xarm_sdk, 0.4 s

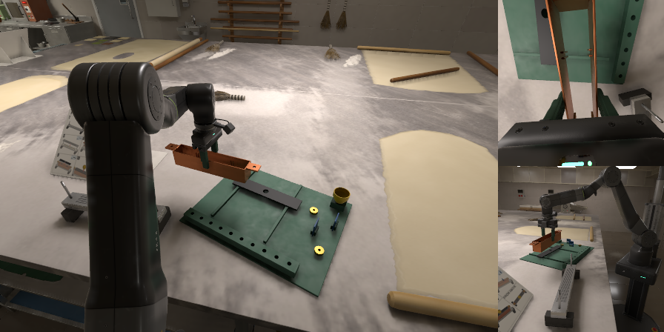R 445 -484 180, -1 -1 -100, -33 94 -1, 52. Base. Camera -110 -67 677, 53 -59 -61, -74 -67 0
arm.set_servo_cartesian([445.2, -483.9, 180.4, -179.7, -0.6, -160.9])
arm.set_gripper_position(401)
base.move(0.0, 0.0, 0.0)

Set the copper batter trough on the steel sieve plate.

arm.set_servo_cartesian([496.8, -397.9, 200.7, -180.0, -0.9, -157.2])
arm.set_gripper_position(323)
base.move(0.1, -0.1, 0.0)
